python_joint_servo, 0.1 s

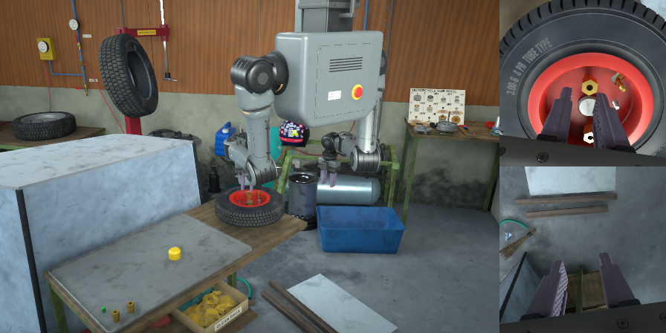R joints -14 -9 32 106 -52 -90 -81, 299 -342 113, 1 0 -100, -98 -18 -1, 40. L joints 4 -10 -10 89 -66 -100 -146, 392 49 151, 0 -1 -100, -67 -74 0, 28. Torso joints 642. Base. Camera -940 876 837, 79 -50 -35, -54 -84 -1
right.servo_j([-0.239, -0.149, 0.555, 1.856, -0.905, -1.566, -1.416])
right.gripper.move(0.040)
left.servo_j([0.068, -0.180, -0.170, 1.548, -1.148, -1.748, -2.550])
left.gripper.move(0.028)
torso.move(0.642)
base.move(0.000, 0.000, 0.000)

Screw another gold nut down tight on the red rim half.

right.servo_j([-0.239, -0.151, 0.557, 1.857, -0.906, -1.567, -1.418])
left.servo_j([-0.006, -0.167, -0.083, 1.662, -1.025, -1.763, -2.445])
left.gripper.move(0.040)
